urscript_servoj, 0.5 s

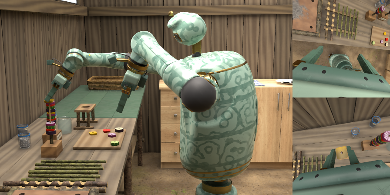R joints 110 14 -91 58 -127 79 18, 736 -89 261, 58 8 -81, 14 -99 -1, 36. L joints -9 96 59 139 -99 105 22, 350 286 327, 37 -23 -90, -8 -97 21, 110. Torso joints 272. Base. Camera 180 1533 586, 7 -98 -19, -100 -7 -1
servoj([1.9117, 0.2395, -1.5928, 1.0134, -2.2246, 1.3804, 0.3135]) # right
rq_move(171) # right
servoj([-0.1554, 1.6770, 1.0304, 2.4249, -1.7337, 1.8355, 0.3851]) # left
rq_move(0) # left
set_torso([0.272])
set_base([0.000, 0.000, 0.0000])

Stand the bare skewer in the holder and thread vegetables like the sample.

servoj([1.7787, 0.2628, -1.6152, 1.0666, -2.3000, 1.2594, 0.4315]) # right
rq_move(180) # right
servoj([-0.1549, 1.6756, 1.0306, 2.4251, -1.7337, 1.8365, 0.3842]) # left
